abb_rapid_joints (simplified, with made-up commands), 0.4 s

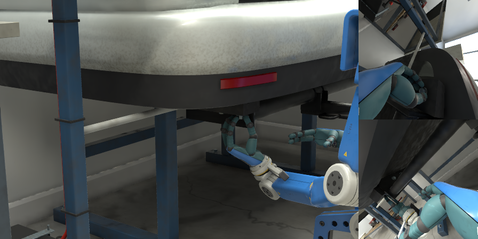R joints -25 18 -35 123 85 -15 6, 346 46 98, 12 99 1, 99 -12 0, 96, tips 15 -12 123, 21 106 124, 4 106 125. L joints 2 15 -29 84 50 89 111, 452 246 185, 0 2 100, -71 -71 1, 15, tips 16 -31 123, 23 -60 124, 6 -63 125. Torso joints 110. Base. Camera -427 1580 547, 62 -75 -22, -78 -63 -2
T_ROB_R: MoveAbsJ [-25.4,18.3,-35.0,122.7,85.3,-14.6,6.4], v10, fine, tool0;
T_ROB_R: g_MoveTo 96.0;
T_ROB_R: Set_thumb [14.9,-12.4,122.7];
T_ROB_R: Set_index [21.2,105.9,123.7];
T_ROB_R: Set_middle [3.8,106.1,125.5];
T_ROB_L: MoveAbsJ [2.5,15.1,-29.0,84.3,50.4,88.6,110.9], v10, fine, tool0;
T_ROB_L: g_MoveTo 15.5;
T_ROB_L: Set_thumb [15.9,-31.0,123.3];
T_ROB_L: Set_index [23.2,-60.0,124.3];
T_ROB_L: Set_middle [5.9,-63.1,125.1];
Set_torso [109.7];
Set_base [0.0,0.0,0.0];

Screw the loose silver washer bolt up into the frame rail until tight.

T_ROB_R: Set_index [21.2,106.3,124.8];
T_ROB_L: MoveAbsJ [3.5,40.8,-44.6,92.3,48.2,79.0,157.4], v300, fine, tool0;
T_ROB_L: g_MoveTo 14.9;
T_ROB_L: Set_thumb [14.9,-29.0,124.3];
T_ROB_L: Set_index [24.2,-59.0,125.3];
T_ROB_L: Set_middle [6.9,-59.1,125.1];
